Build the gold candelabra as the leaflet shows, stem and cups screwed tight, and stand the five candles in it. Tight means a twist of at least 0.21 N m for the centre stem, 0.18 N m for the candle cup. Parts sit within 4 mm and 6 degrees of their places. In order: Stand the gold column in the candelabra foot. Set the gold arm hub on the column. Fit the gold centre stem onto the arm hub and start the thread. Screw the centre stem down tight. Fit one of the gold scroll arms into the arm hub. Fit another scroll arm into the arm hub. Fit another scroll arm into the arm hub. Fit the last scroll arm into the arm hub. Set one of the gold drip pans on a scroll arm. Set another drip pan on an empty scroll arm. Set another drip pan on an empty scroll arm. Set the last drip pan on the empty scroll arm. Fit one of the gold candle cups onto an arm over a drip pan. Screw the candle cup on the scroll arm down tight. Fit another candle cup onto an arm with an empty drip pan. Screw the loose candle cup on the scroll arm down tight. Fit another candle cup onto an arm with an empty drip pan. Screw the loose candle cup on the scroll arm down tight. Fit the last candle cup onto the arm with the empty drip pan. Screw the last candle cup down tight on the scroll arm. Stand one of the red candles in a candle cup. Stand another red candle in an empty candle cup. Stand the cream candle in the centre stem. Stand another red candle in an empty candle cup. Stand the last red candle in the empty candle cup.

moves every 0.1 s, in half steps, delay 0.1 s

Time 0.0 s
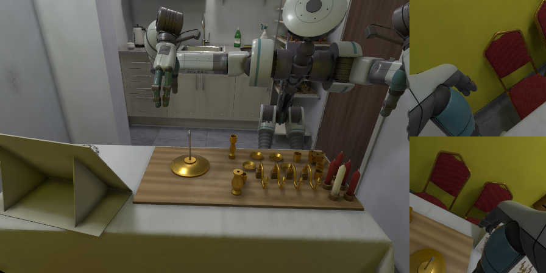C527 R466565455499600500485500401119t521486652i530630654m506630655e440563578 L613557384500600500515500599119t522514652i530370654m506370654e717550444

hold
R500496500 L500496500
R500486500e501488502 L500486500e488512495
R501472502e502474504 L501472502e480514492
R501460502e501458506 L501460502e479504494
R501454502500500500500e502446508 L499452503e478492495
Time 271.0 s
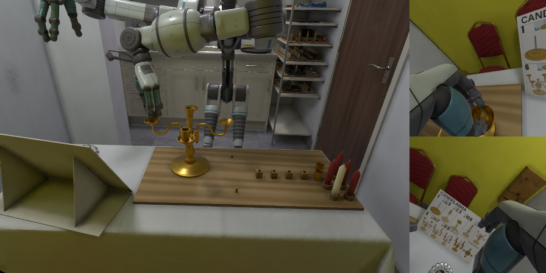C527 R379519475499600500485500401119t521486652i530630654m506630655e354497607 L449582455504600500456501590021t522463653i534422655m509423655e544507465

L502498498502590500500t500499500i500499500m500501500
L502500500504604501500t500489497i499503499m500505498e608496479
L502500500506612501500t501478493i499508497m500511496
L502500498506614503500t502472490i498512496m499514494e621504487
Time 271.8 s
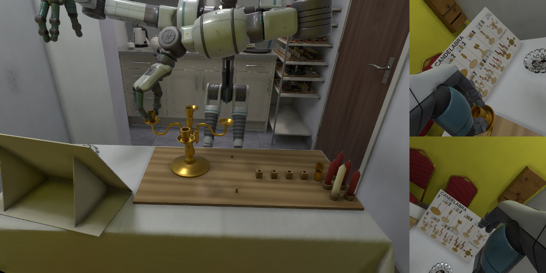C527 R379519475499600500485500401119t521486652i530630654m506630655e354497607 L449582455505600499577496564017t523461653i533424654m508423654e580505460

L500500498506576503500e538508501
L499500496506572503500
L498498498504570503500
L498500498506568503500
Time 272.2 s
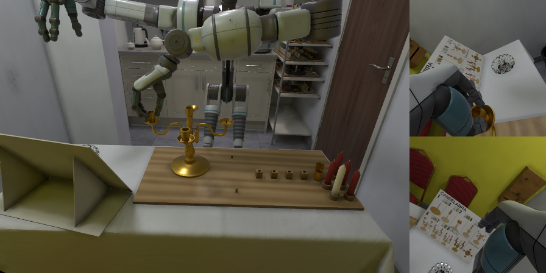C527 R379519475499600500485500401119t521486652i530630654m506630655e354497607 L449582455504600499598496519017t523461653i533424654m508423654e585508460

L496498497504568501500t500475491
L496500497504570501500e478598499
L496500499504574499500
L496502499506580499500
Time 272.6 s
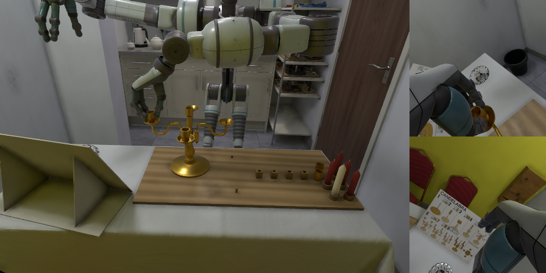C527 R379520475499600500485500401119t521486652i530630654m506630655e354497607 L449582455503600499596497471017t522461653i533424654m508423654e582524460

L494498499504590499500
L494502501506598499500
L494500501504604499500
L493500503505610497500e370496516
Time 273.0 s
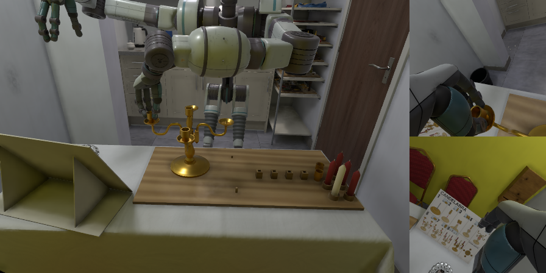C527 R379519475499600500485500401119t521486652i530630654m506630655e354497607 L449582454502600500558498418017t522461653i533424654m508423654e565531462

L495500503505614497500e366472519
L495498503503614496500e367448523
L495498503503614496500e377452529
L495498503503614496500e386460534
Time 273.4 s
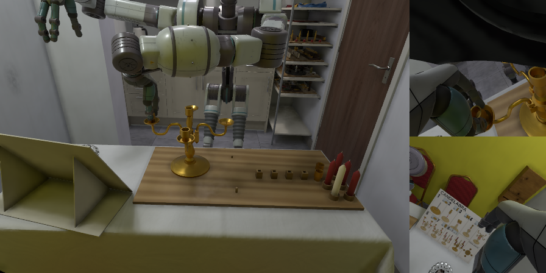C527 R379519475499600500485500401119t521486652i530630654m506630654e354497607 L449582454502600500484500401017t523461653i533424654m508423654e542524466

L495500505503614496500e402444532
L496496501501614496500e418404533
L498498502501616496500t499475491m500514494e439400530
L500496502501608496500e460420523
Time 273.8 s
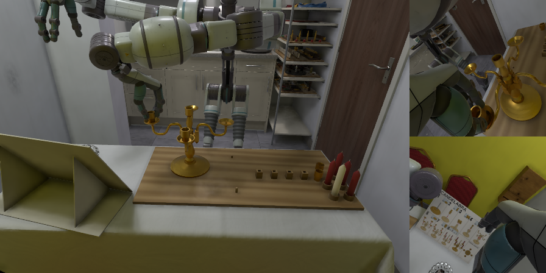C527 R379519475499600500485500401119t521486652i530630654m506630655e354497607 L449582455503600501419503442017t523461653i533424654m508423654e526510471

L500498502500570498500
L500498500500530498500
hold
L498500500t498477492i499509497m500513494
